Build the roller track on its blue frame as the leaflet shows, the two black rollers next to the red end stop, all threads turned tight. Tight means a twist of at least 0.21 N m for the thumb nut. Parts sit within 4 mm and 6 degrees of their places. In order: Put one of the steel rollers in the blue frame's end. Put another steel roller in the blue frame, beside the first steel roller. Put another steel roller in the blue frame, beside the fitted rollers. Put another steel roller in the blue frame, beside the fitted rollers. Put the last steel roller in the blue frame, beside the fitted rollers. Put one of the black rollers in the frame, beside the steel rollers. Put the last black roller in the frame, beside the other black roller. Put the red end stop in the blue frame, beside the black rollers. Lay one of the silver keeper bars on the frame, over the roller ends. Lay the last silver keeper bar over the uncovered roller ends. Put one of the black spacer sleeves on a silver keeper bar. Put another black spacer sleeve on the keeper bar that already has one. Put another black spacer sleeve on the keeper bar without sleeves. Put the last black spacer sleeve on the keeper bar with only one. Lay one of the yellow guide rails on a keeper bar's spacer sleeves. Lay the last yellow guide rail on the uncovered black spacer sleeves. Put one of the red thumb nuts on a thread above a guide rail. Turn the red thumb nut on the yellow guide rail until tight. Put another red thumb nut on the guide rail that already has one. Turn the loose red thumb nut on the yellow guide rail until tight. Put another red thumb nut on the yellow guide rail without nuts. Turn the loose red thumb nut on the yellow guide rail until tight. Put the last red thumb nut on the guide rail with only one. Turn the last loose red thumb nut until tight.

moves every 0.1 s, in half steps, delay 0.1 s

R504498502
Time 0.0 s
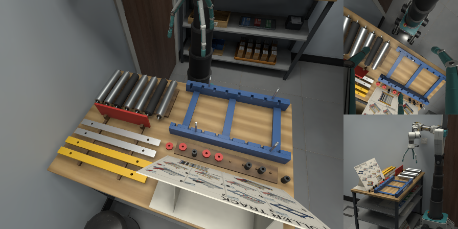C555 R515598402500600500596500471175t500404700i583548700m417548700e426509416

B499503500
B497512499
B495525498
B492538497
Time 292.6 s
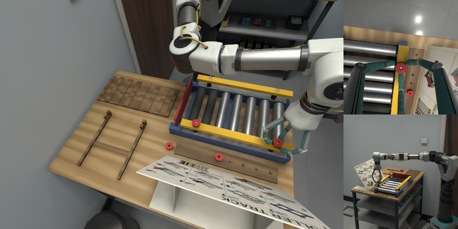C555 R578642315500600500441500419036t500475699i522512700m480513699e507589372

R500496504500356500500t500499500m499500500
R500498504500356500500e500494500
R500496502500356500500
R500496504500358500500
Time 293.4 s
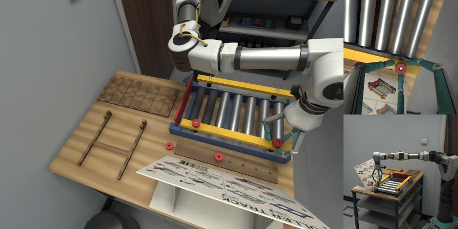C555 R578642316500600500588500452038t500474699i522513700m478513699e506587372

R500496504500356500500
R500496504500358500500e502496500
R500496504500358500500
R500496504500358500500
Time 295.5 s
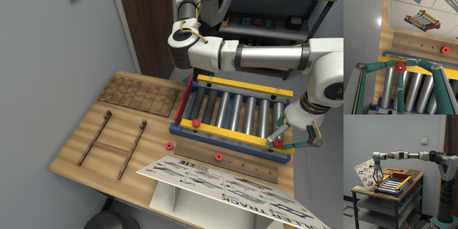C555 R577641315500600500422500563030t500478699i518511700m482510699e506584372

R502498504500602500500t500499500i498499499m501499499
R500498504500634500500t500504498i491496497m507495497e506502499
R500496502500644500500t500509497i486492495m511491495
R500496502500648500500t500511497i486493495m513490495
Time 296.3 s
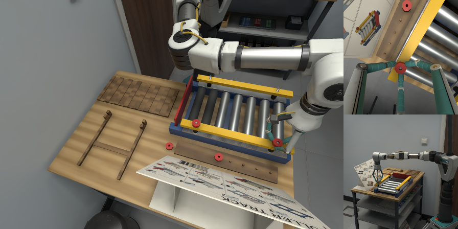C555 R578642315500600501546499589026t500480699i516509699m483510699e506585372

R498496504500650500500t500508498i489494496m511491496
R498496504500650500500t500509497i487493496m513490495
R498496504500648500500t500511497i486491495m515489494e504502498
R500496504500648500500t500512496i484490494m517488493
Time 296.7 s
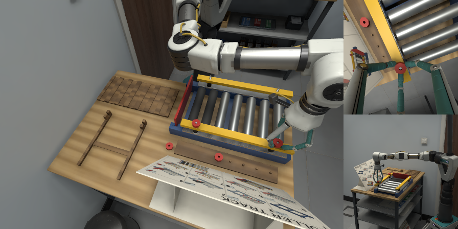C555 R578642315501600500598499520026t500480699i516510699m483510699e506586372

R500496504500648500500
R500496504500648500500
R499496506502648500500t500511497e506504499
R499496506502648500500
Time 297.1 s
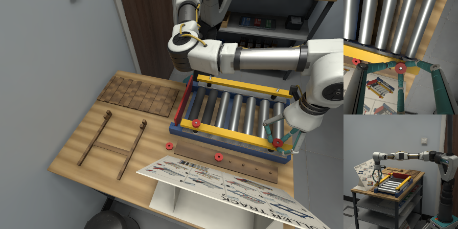C555 R578642315501600500578499438025t500481698i516510699m483510699e506587372

R499496506500648500500
R499496506500648500500e506504499
R499496506500648500500
R500496504500648500500
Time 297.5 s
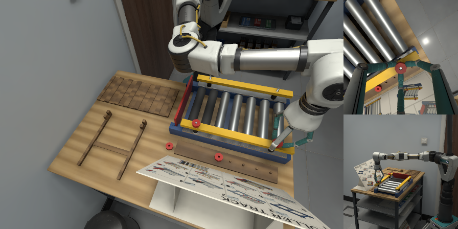C555 R578642315500600500502500400025t500481698i516510699m484510699e506588372

R500496504500648500500
R502496504500650500500e506506501
R502496504500650500500
R502496504500648500500
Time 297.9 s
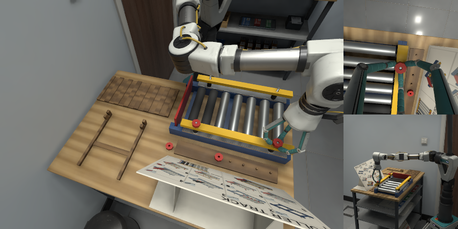C555 R577642315500600500424500435025t500480699i516509699m484509699e506589372

R502496504500640500500
R502496504500600500500e504502500
Rt500507498i488494496m510491496
hold
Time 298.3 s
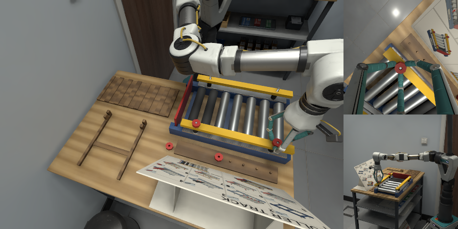C555 R577642315500600500401500510025t500480699i516509699m484509699e507590372

hold
Rt500508498
Rt500506498i491495497m508494497
Rt500502499i497498499m503498499
R500496504500498500500t500499500i501500500m499500500
R500496504500484500500t500499500i501501500m499501500
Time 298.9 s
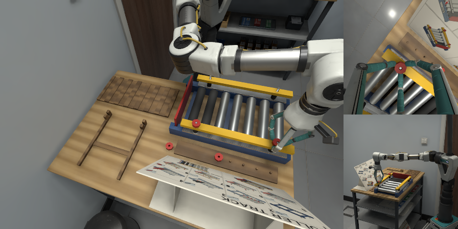C555 R578642315500600500401500517027t500479698i517510699m483509699e507589372

R500496504500464500500t500498500i501501500m498501500
R500496502500426500500t500497500i502501500m498501500
R500496502500390500500t500498500
R500496502500366500500t500500501
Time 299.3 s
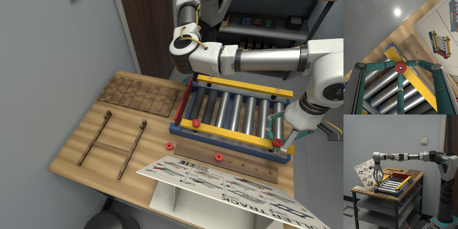C555 R578642315500600500401500490033t500476699i519511700m480511699e507589372

R500498504498356500500i502501500m498501500e496492500
R500498504498352500500t500499500
R500496504500352500500m499501500
R500496504500352500500m499501500
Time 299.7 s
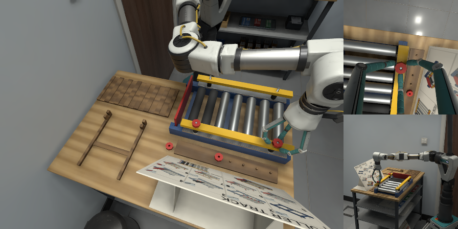C555 R577642315500600499442500418036t500476699i521512700m479512699e506588372

R500496502500352500500
R500496504500352500500t500499501e500494500
R500496504500352500500
R502496504500352500500
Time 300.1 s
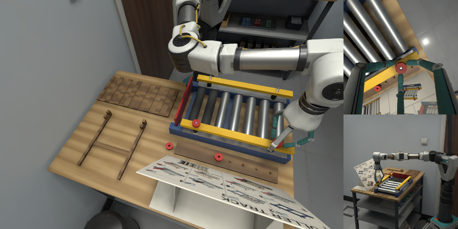C555 R577642315500600500526500403038t500474700i521512700m478512699e506588372

R500498502500352500500
R500498502500354500500e504494498
R500496502500354500500
R500496504500352500500
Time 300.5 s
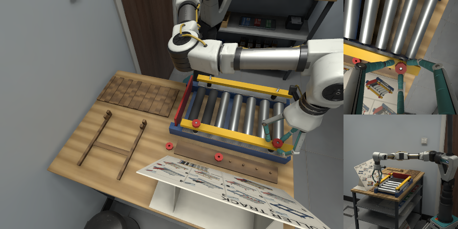C555 R578642315501600500591500458038t500474700i521512700m478512699e506587372

R500496504500352500500
R500496504500352500500e504494500
R502496502498352500500
R502496504498352500500
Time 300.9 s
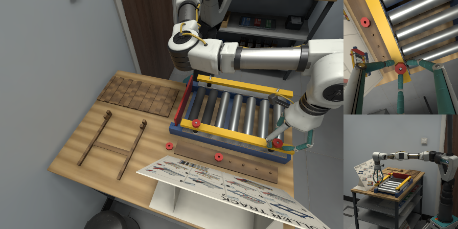C555 R578642316500600501590499543038t500474700i521512700m478512699e506586372

R500498504498352500500
R500498504500352500500e504496498
R500496502500352500500
R500494504500354500500
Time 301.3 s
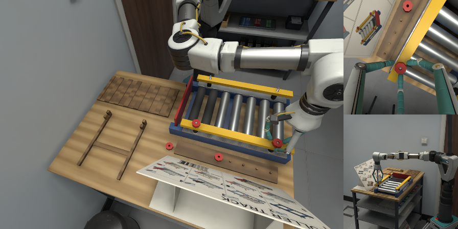C555 R578642316500600501524499597038t500474700i521512700m478512699e506585372

R500496504498354500500
R500496504498352500500e500496500
R500496502498360500500
R502496502500400500500
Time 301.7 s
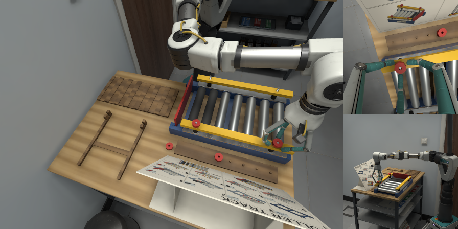C555 R577642316500600500441500581038t500474700i521512700m478512699e506585372

R502498504500448500500
hold
hold
hold
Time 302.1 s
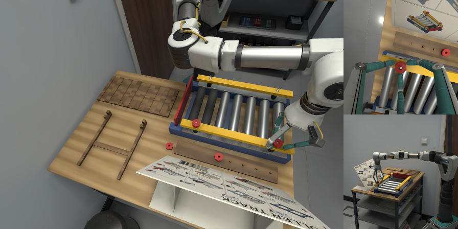C555 R578642316500600500418500557038t500474700i521512700m478512699e506584372

R500496502t500504500i497498500m502499500
R500496502500502500500t500506500i496497500m504498500
R500496502500508500500t500506500i496497500
R500496504500522500500t500506500i495498500m504498501
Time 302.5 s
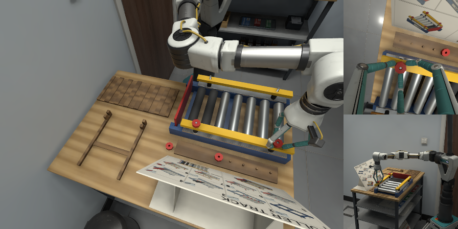C555 R578642315500600500418500558031t500479700i519511700m481511699e506584372

R500496504500562500500t500501500i499500500m504498501
R500498504500604500500t500500499m504498500
R500498504500634500500t500506498i494497498m504497498e502502500
R500498502500644500500t500512496i489494496m508492496
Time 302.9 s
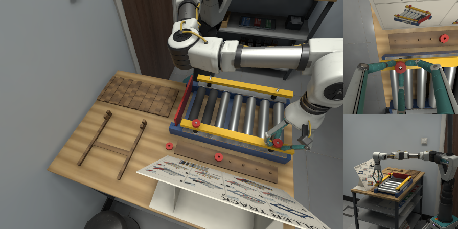C555 R578641316500600500448500585028t500479700i518510700m484511700e506585372

R500496502500648502500t500513497i488493496m508491496
R500496502500648502500t500513497i488492496m510490496
R500496504500648500500t500513496i488491496m511489495e502504500
R500496504500648500500t500514496i487490495m513488495
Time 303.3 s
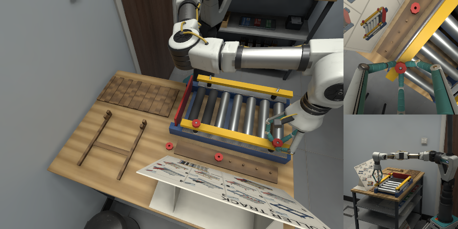C555 R578642315500600500531500595025t500481700i516510699m484511700e506585372

R498496504500648500500t500513496i488491495m511489495
R500496504500648500500
R500496504500648500500i489490496m511488495e502502500
R500496504500650500500
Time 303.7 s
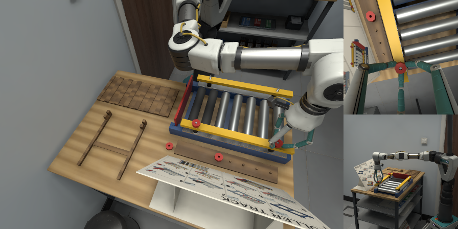C555 R578642315500600500593500536025t500481700i515510699m484511699e506586372

R500496504500650500500
R500496504500648500500t500514496i487489495m513487494
R498496504500648500500t500516495i486488494m515486493e502504500
R500496504500648500500i485487494m515485493
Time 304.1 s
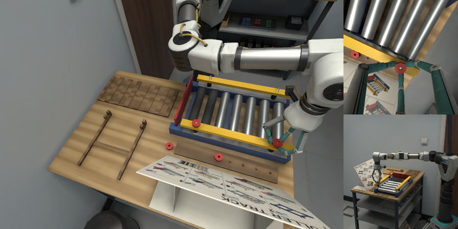C555 R578642315500600500587500451025t500481700i515510699m484511699e506587372

R500496504500648500500
R499496506500648500500
R499496506500648500500e504506500
R499496506500648500500
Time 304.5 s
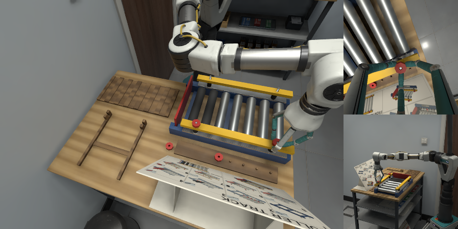C555 R578642315500600500518500402025t500481700i515510699m484511699e506587372

R499496506500648500500
R499496506500648500500e504506500
R499496506500648500500
R500496504500648500500
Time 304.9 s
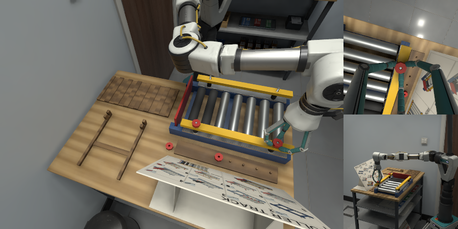C555 R577642315500600500436500423025t500481700i516510699m484511699e506588372

R502496504500648500500m513484493
R502496504500642500500e508506499
R502496504500600500500
R502496504500552500500
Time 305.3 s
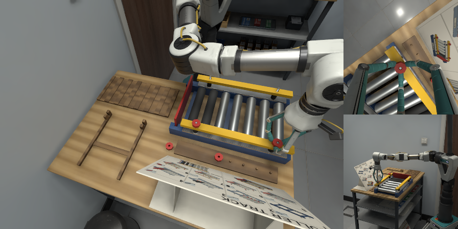C555 R577642315500600500400500499025t500481700i516510699m484510699e507590372

Rt500512497i492491496m508488496
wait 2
Rt500509497i493493497m506491497
R502496504498498500500t500503499i498498499m502497499
R502496504498484500500t500499500i501500500m499500500
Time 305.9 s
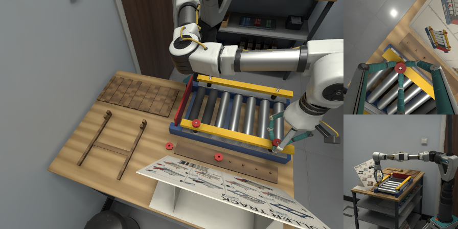C555 R577642315500600500401500512026t500480700i516510699m484510699e507589372

R502496504500464500500t500499500i501500500m499500500
R500496504500428500500t500498500i502500500m498500500
R500496504500394500500t500497500i502500500m498501500
R500496504500368500500t500495500i504501500m496502500e500492500
